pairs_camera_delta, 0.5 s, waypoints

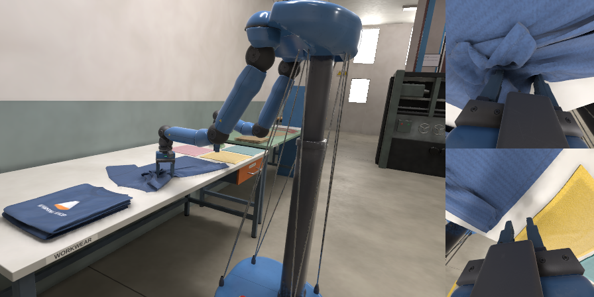R -41 9 1807, -6 98 21, -29 -22 93, 28. L -301 137 1435, -6 98 20, 96 0 29, 62. Base. Camera 1266, 7 -98 -20

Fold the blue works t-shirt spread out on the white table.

R: position x=+0 y=+0 z=+0 | L: position x=-44 y=-15 z=+20 rotation rx=+0.1 ry=+0.8 rz=+0.9 | base forward=+0 left=+0 turn_left=+0.0
